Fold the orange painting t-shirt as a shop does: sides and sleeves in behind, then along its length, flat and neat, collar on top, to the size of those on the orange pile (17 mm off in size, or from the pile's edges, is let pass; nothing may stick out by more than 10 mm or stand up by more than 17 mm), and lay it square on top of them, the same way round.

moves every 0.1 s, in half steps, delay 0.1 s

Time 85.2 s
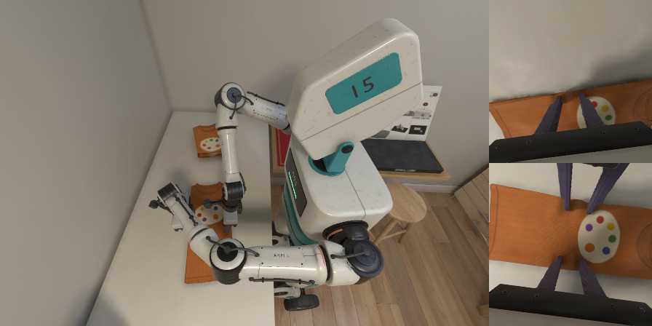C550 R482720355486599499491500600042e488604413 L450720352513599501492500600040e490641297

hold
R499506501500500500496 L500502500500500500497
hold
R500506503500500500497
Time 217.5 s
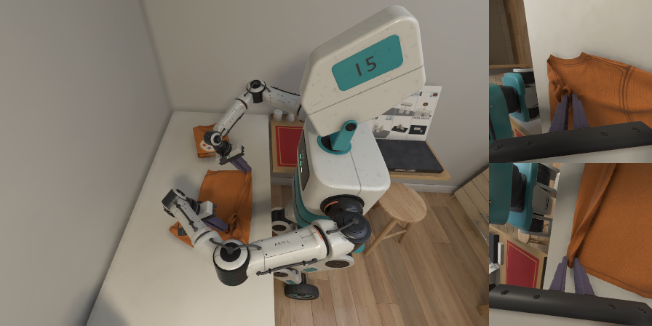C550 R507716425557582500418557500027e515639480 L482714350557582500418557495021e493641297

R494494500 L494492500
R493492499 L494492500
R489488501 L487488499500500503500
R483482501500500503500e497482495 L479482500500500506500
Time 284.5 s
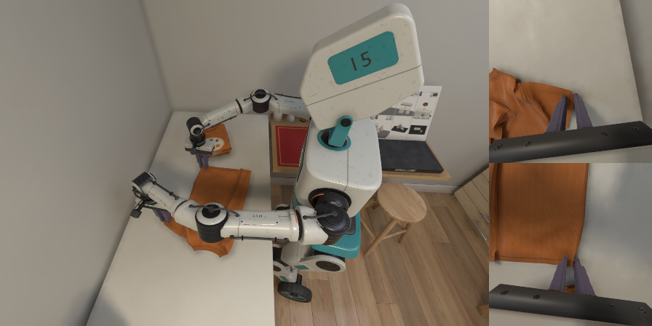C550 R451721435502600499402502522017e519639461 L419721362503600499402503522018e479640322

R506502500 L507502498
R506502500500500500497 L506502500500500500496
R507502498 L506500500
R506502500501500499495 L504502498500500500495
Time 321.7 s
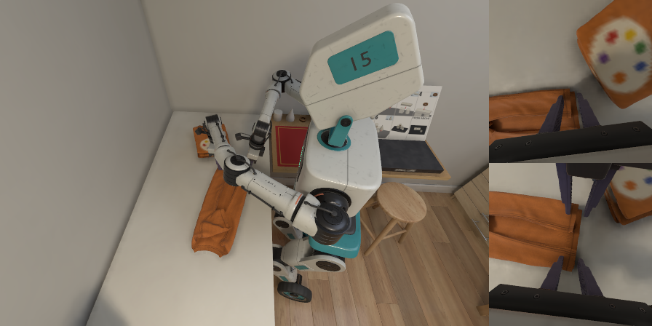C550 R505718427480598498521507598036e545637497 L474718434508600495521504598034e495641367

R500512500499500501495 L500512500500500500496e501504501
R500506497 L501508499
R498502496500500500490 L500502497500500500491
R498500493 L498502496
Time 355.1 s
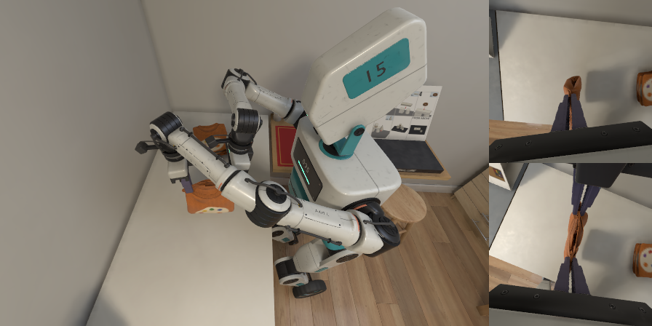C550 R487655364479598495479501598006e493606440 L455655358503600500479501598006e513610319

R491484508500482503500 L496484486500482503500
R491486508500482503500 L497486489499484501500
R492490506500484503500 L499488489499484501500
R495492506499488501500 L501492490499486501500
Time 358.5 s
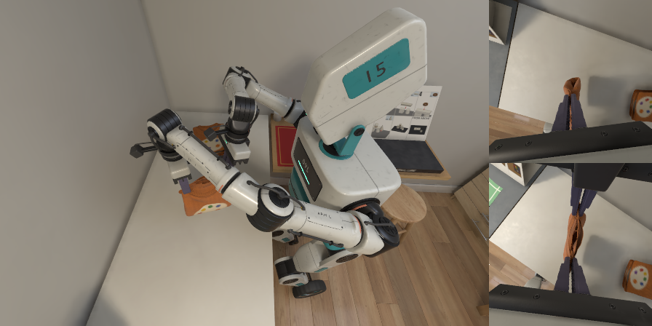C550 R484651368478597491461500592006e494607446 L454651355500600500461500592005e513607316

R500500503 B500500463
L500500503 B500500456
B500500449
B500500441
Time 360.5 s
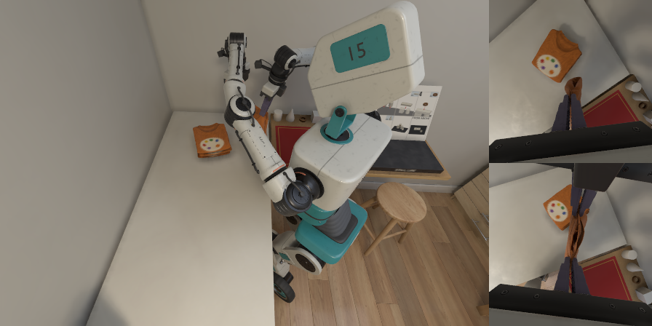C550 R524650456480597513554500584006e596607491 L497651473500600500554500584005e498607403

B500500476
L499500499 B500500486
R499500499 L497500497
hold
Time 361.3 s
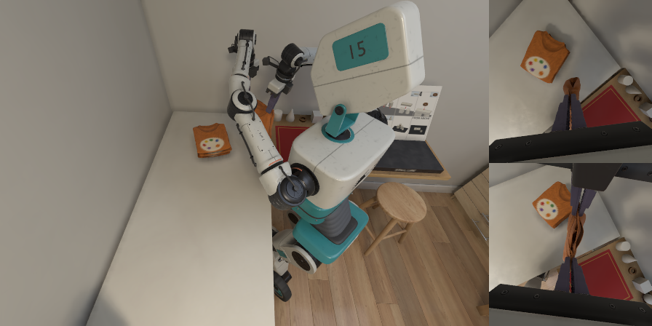C550 R529651459481597514559500580005e601607490 L503651478500600500559500580005e499607407

hold
hold
hold
hold
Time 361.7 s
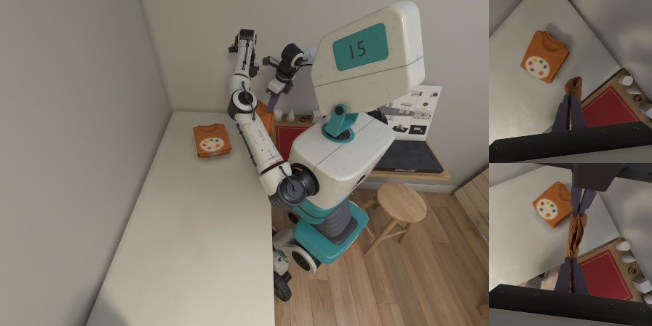C550 R529651459481597514559500580005e601607490 L503651479500600500559500580005e499607407

hold
R496500499500496500500 L491500495500496500500
R489500498500492500500 L484500488500492500500
R483500495501490499500 L478500486503490500500
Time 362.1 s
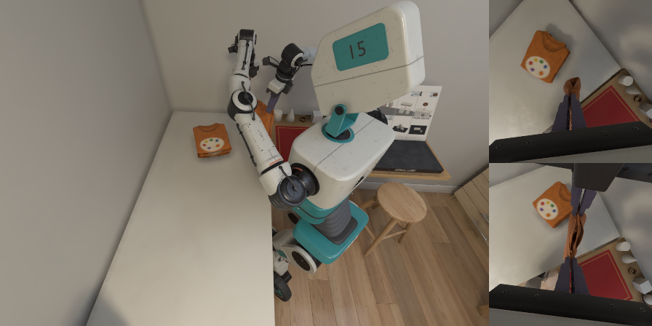C550 R529651459480597514558500581005e601607490 L502651478500600500558500581005e498607407

R480500496503488500500 L472500483503488500500
R477500496503484500500 L466500478501484499500
R473500495503482500500 L462500477501482499500
R466500494503482500500 L457500473503480500500
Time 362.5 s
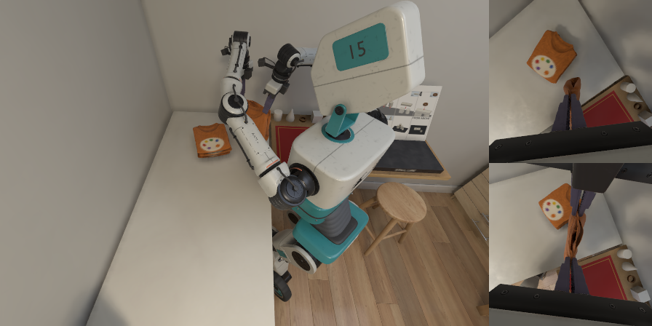C550 R523651458479597513548498588005e596607489 L495651474500600502548498588005e488607400

R463500494503480500500 L454500470503478500500
R461502492501476501500 L451500467501478499500e462496461
R458502493501474501500 L448500465501476499500
R454500491504474501500 L447500463503474500500
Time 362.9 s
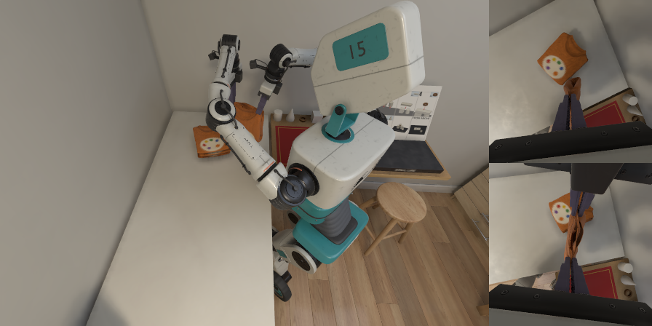C550 R516651456478597511535497594005e592608487 L486651468500600504535497594005e481607394

R453500490504474501500 L444500464503474500500
R453500490503474503500 L445500462501474499500
R451502492503474503500 L447502463503474500500
R450502490503476503500 L447504463501474501500e475498456
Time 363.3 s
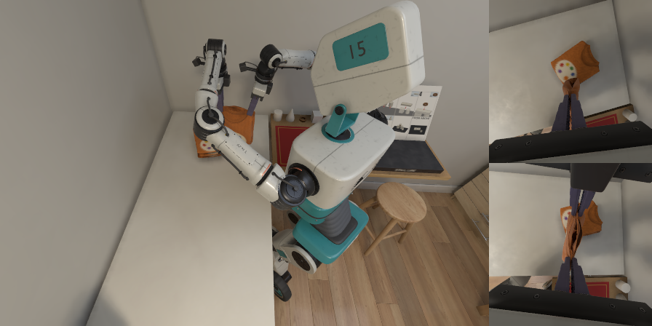C550 R504651454475596509513495599005e583610482 L472651458499600506513494599005e471608382

R450504490503476503500 L448504462501474501500
R451504492503476503500 L451502465503476503500
R454504491503478503500 L454504467503478503500
R457506491503480503500 L457504470501480501500
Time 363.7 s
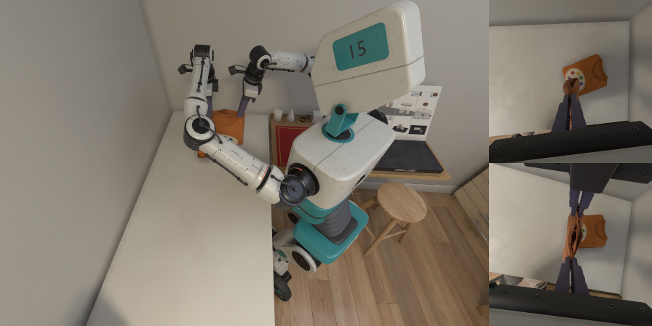C550 R495652452473596506497493600005e577611479 L462652451497600508496492600005e467608375

R460506494503482503500 L463506472501482501500
R464504495502484504500 L467504476500484503500
R468502493502486504500 L472504478500486503500
R474502496503488503500 L478502483501488501500
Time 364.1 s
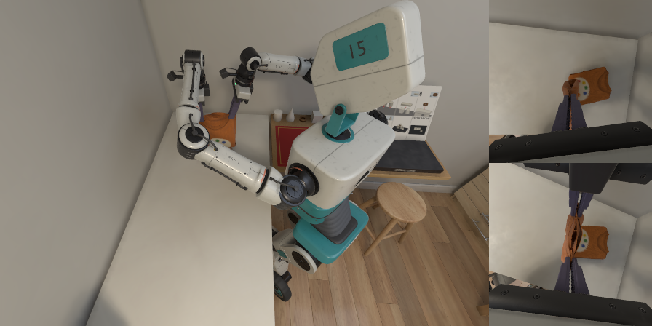C550 R486653451471596504483491598005e572612474 L454653445494599508482491598005e464610368

R480502496501492501500 L482502487501490501500
R490502499501496501500 L491502492e499494489
R497500500 L497500497
hold
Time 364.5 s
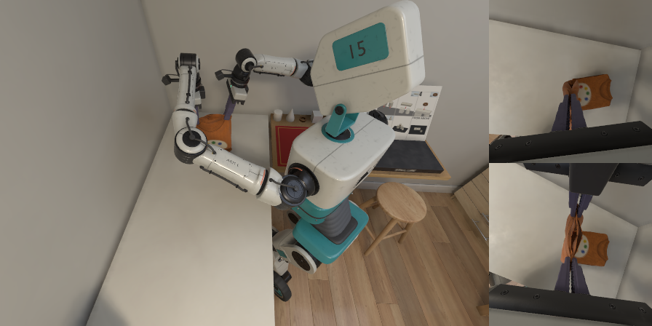C550 R481653450469595503478490597005e569612472 L450654442493599509476490596005e463610365

hold
hold
hold
hold
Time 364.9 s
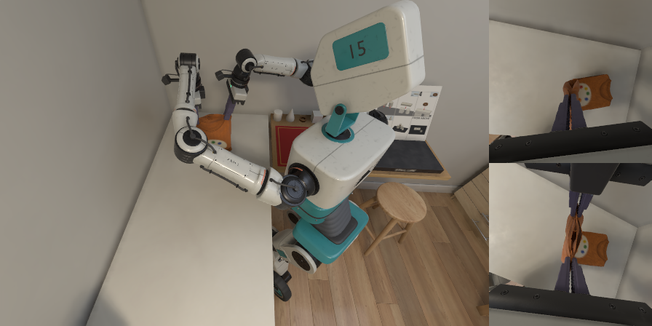C550 R481653450469595503477489597005e569612472 L450653442492599509476490597005e463609365

hold
hold
hold
R501508501 L501508501503500500500
R501518501501500501500 L503518503
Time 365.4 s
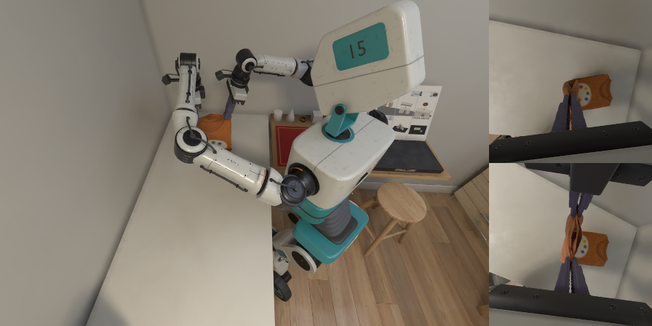C550 R481653450469595503478489597005e569613472 L450654442492599509476490597005e463610364

R500524506504500501500 L500524506504498501500
R500526506 L499526507504498501500
R499528510504500501500 L498528509504500501500
R498532514504500501500 L498530511506500502500
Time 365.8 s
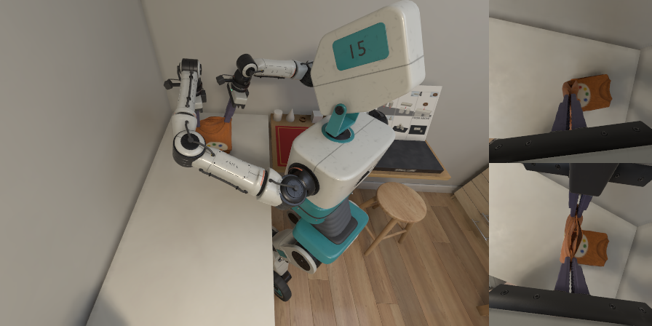C550 R481659451468595506478487597005e570615474 L450659443492599512476487596005e461613363

R497532519504500501500 L497532519504500504500
R494532524506500502500 L493532526504500504500
R492528533506500502500 L491528532506500502500
R491526537506500502500 L491524537506500502500
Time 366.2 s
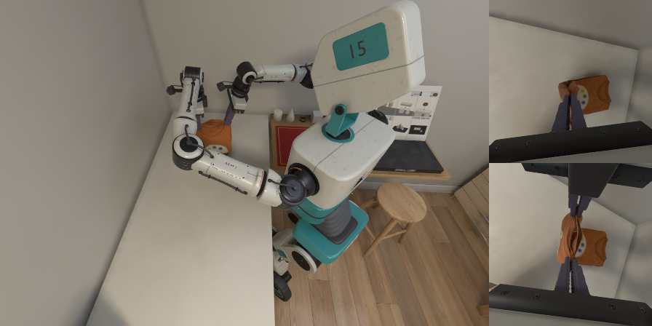C550 R481665455467594509478483596005e571618476 L449665447489598514477483596005e460615364

R490526539504500504500 L491524540506500502500
R490526542504500504500 L488526543506500502500
R490526545506500502500 L490528545506500502500e509506526
R490528545507500501500 L491528543507498504500e507508522
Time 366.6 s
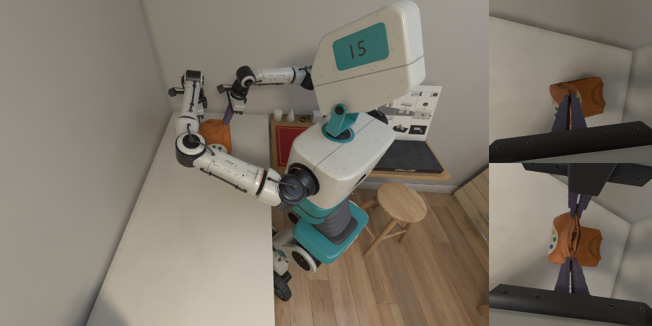C550 R478672465465593513479479596005e572622479 L446672457488598519477479595005e462618371

R490528542507502501500 L490528542509498505500e504514520
R490530539507502504500 L488530540509500505500
R491532537507500504500 L490530539507500504500
R491530537507500504500 L492532539507500504500
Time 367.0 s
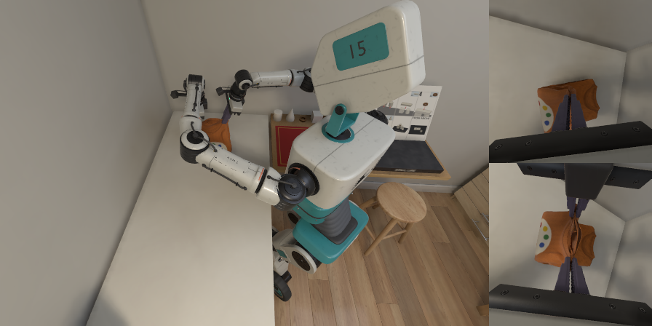C550 R476678473464592517481475595005e573625480 L444678465485596523477474594005e463621375

R491530537507500504500 L489530536507500504500
R492532536507500504500 L491530535507500504500
R492530533504502504500 L492528533506500502500
R492528530504502501500 L493530532504500501500
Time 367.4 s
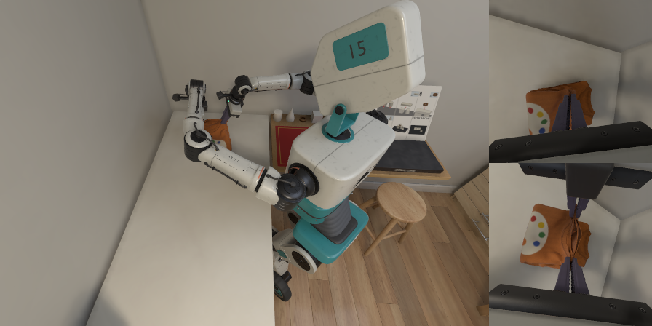C550 R474685481462590522481469593005e573629481 L442685473483595528478469593005e464625380

R492526527504500501500 L492526530506500502500
R493524526 L493524526
R494520524503500503500 L493520523503500503500
R494518522503500503500 L496518523503500503500
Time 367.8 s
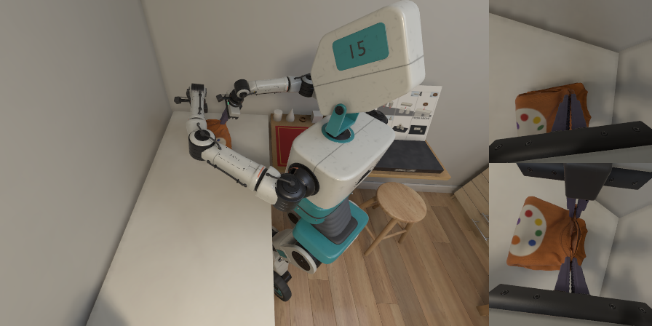C550 R472691488461589524482467593005e573632481 L441691479482594530479466592005e467629385

R497516519503500503500 L495514517503498503500
R498512514503500503500 L497512516503498503500
R498506509
hold
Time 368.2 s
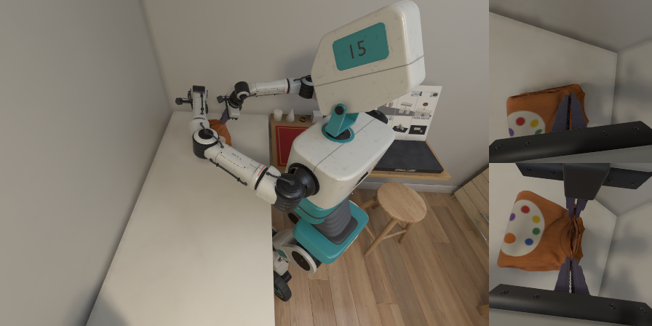C550 R471694492459588526483465592005e574634482 L440694484480593531479465591005e469632389

L500500500
hold
hold
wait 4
R499502501 L497502503
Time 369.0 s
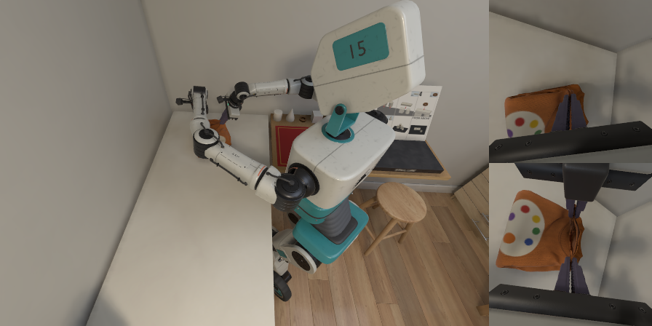C550 R471695492459588526483465592005e574634482 L440695484480593532479464591005e469632389

R497504503 L496504504
R498508506 L496508507
R498512509 L496510507
R496512507 L496512507
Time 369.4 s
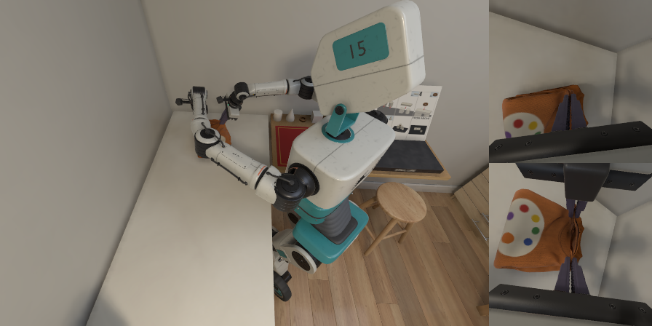C550 R471696493459588526483465592005e573635482 L439696485480593532479464591005e470633390

R498512506 L496512507
R499510504 L499510504
R500508503 L499508504
R500504503
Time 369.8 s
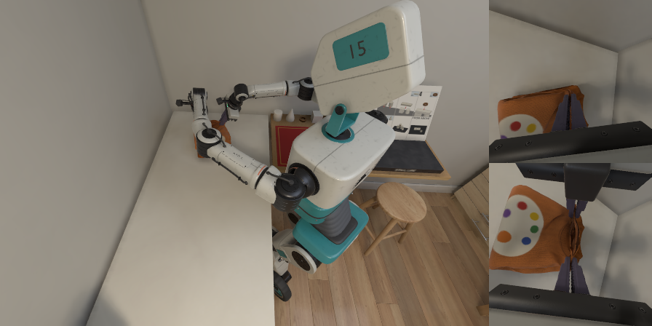C550 R470698494459588526483465592005e573636481 L439698486480593532479464591005e471634392

hold
hold
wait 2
R499502504500500500510 L499502504500500500510
R499500507500500500519 L498502509500500500519
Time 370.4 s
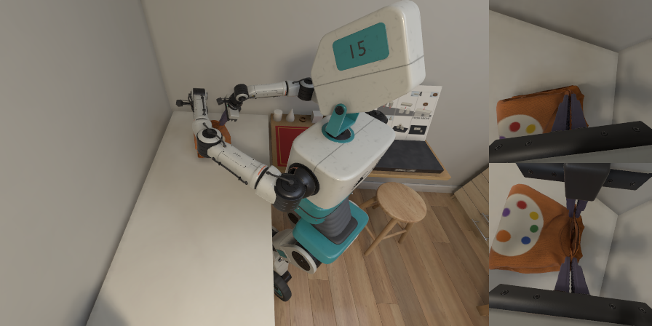C550 R470698495459588526483465592005e573637481 L438698486480593532479464591005e471634392

R498500509 L499500510
R497498513501500501521 L498498511501500501521
R497500513 L494500513
R495502514504500501500 L495502514504500501500
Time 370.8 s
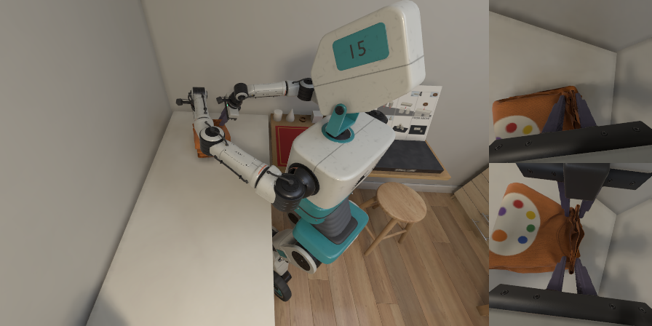C550 R470698497459587526483465592026e573637481 L438698489479593532479464591026e474635396

R495502517504500501500 L495502517
R497502519504502501500 L495502517504500501500
R496502520504502501500 L497504521506502502500
R494502522504500501500 L493502523506500502500
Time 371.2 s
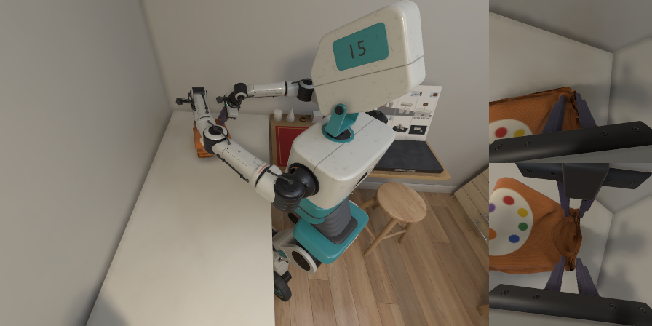C550 R469699501458586529484462591026e572637481 L437699493479591535480461590026e476636398

R494502522504500501500 L493500523504500501500
R494500522504500501500 L496500523504500501500
R494496519504502501500 L497498519504500501500
R495492514504502501500 L497492516504500501500
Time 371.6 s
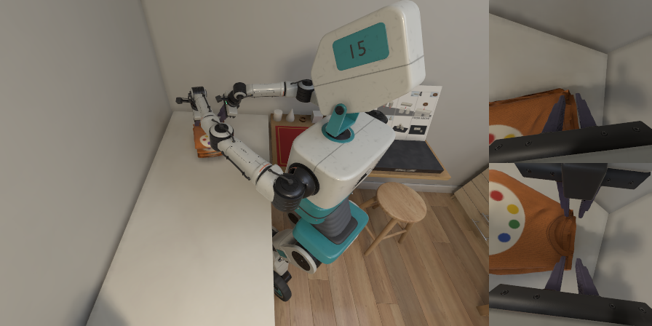C550 R467699506458585532485459590026e571638479 L436699498478590538480458588026e481638404

R498480509 L496478510
R501466501497498500500 L499466501497500500500
R504450490494498498500 L503452487493500499500
R506442478491500498500 L507442477491500498500
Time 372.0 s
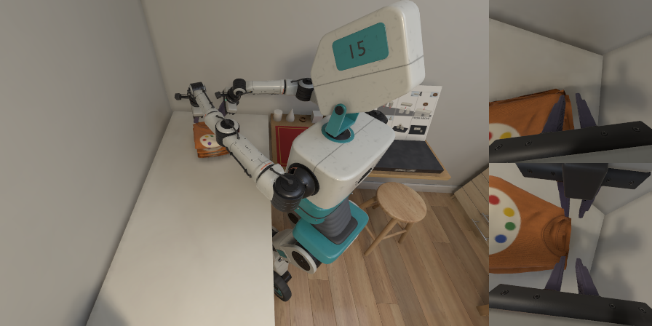C550 R467693507458585531485459590026e571636480 L436693499478590538480458589026e486636407

R508440461487498497500 L506440460487498497500
R513444452486498495500 L513444452484498497500
R515452447483498495500 L515452447483500495500
R512462444483496495500 L512462444483500495500e482466476
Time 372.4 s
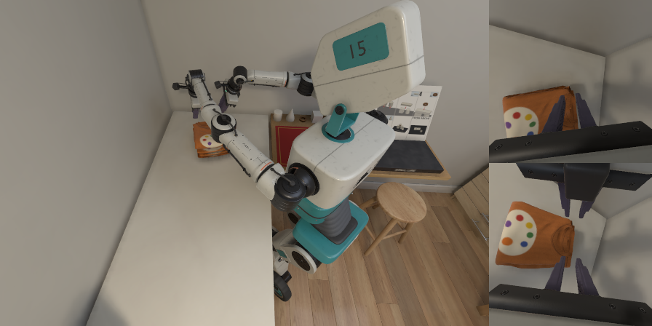C550 R469680498460589522482468593026e571629479 L438680490480594528479468592026e483628404

R510474455487496497500 L510474453486498495500
R506484466490498496500 L509484465490498496500
R504492480491500498500 L506492478493500496500
R503498487 L503496487494500498500
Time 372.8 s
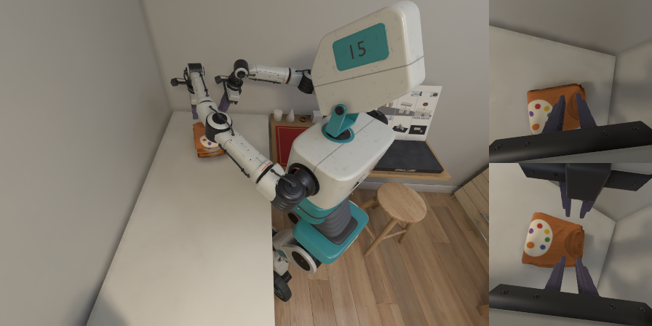C550 R472675488462592512480479596026e572626479 L440675480483597519477477595026e479622399

hold
R500500500
hold
R499500499499498499500
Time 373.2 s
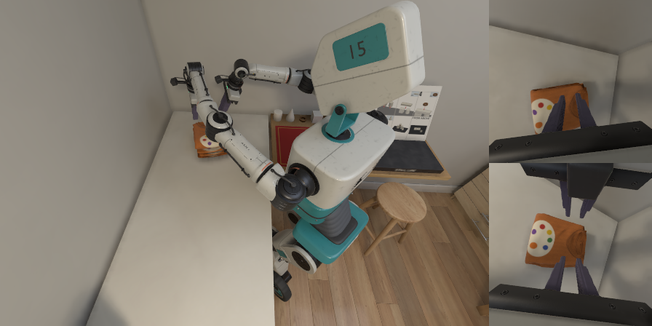C550 R472675488462592512480479596026e572626479 L440675480483597518477479595026e479622399

R500500500
R500500500500500500500
hold
R500500500500500500492 L501500499500500500492
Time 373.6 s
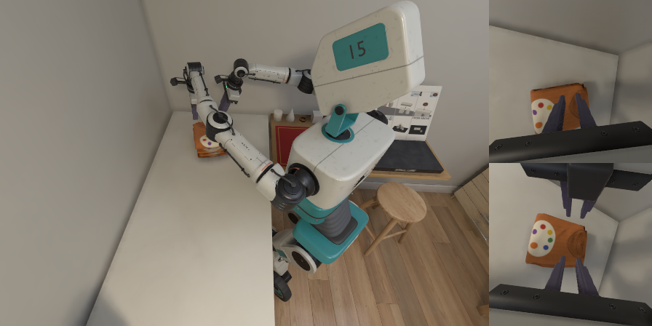C550 R472675488462592511479480596026e571626479 L440675480483597517477479595026e479622399

R502500494 L501502493499500499500
R503500487499500499500 L502502486
R506502481497500497500 L504502480497500497500
R507504474496500496500 L504502474496500496500
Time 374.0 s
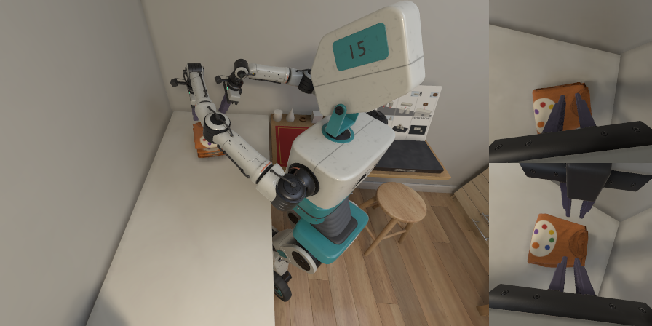C550 R473675485463592510479481596018e572626479 L441675477484597516477480595018e476622396

R508508470494500495500 L507508471494500495500
R509510465494498495500 L508510467494500495500
R509514463494498495500 L508514464493500493500
R510516461494500492500 L506518463494500492500
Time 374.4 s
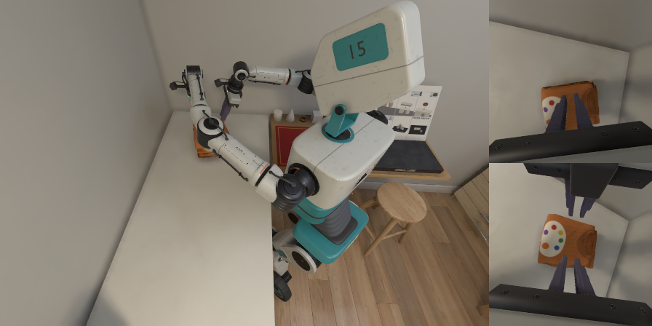C550 R474677479466594507478485596018e571626479 L442677471487598512476485596018e473622392

R511520464492500491500 L508522464494500492500
R511524464491498492500 L506524463492500491500e485504481
R509528465491498492500 L508526467491500489500
R509532468492500491500 L505530470492500491500
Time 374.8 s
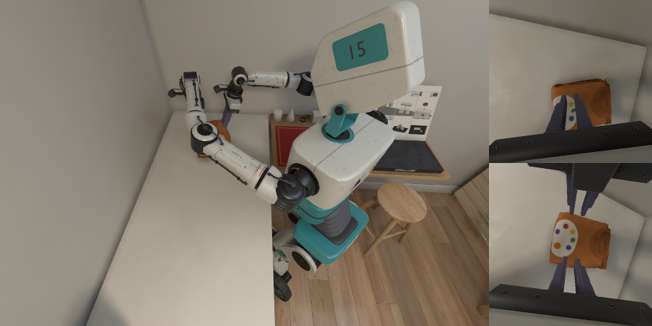C550 R477682470473596500476493597018e569629477 L444682462495600506475493597018e468624386

R508536470492500491500 L504538474492502491500
R506540476492498491500 L503542476492500491500
R505544486495498493500 L503542484494500492500
R504542493498500496500 L501542493
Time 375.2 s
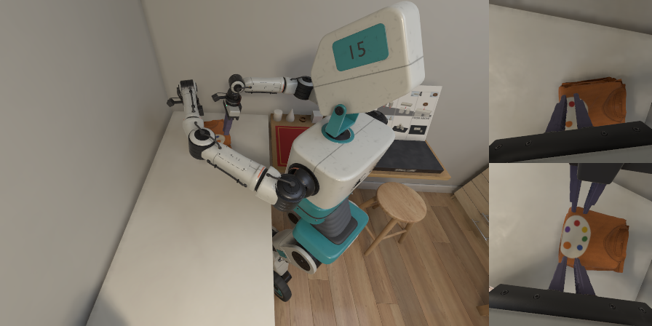C550 R478690465479598495475499597018e567632476 L445690457501600502475499597018e466628384

R501540496500500497500 L501538499499500499500
R500536497500500497500 L501536499500500497500
R500532500 L500532500
R500528500 L499528499
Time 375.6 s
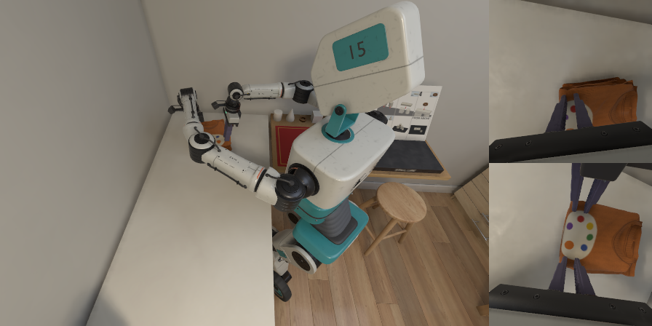C550 R479699464481598495475500597018e566636475 L445699457503600501475500597018e466632385

R500520500 L500520500
R500516500 L500516500
L500510500
hold
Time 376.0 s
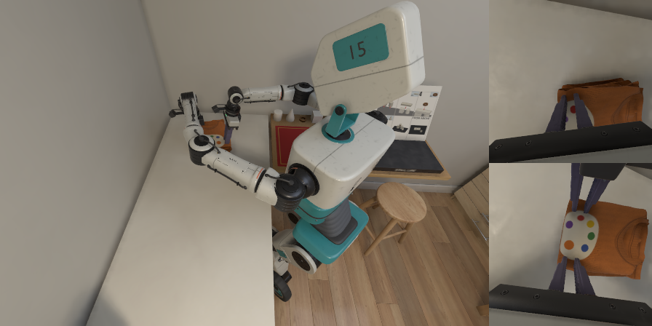C550 R479703464481598495475500597018e566639475 L445703457503600501475500597018e465635384

hold
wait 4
R501492501 L499494499
R501482501 L499482499e501482499
R500468500 L500468500
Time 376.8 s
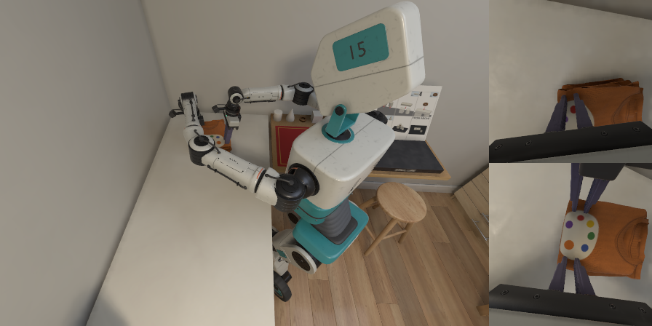C550 R479701464481598495475500597018e566638475 L445702456503600501475500597018e465633384

R499458499 L500458500
R499452499 L500452500
R500452500 L500450500
R501452499500500503500 L501452499499500501500
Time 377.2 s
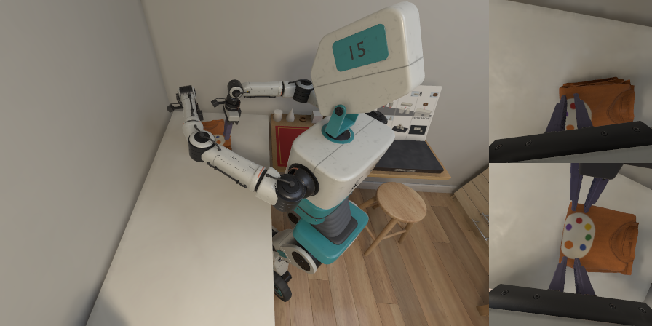C550 R479692464481598495475500597018e566633474 L445692456503600501475500597018e466629385

R503458497 L501458496499500504500
R501466499499500504500 L501466496499500504500
R500476497 L501476496499500504500
R499486499 L501488499
